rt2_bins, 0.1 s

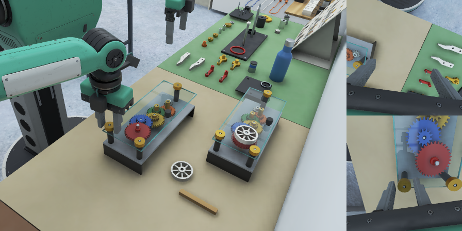R 469 -185 106, -1 1 -100, 99 15 -1, 35. L 423 194 202, 1 0 -100, -18 98 -1, 110. Base. Camera 843 -570 605, -35 67 -65, 85 52 9

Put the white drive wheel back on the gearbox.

0 129 128 135 128 128 129 174 128 128 128 128 128 128 1 128 128 128
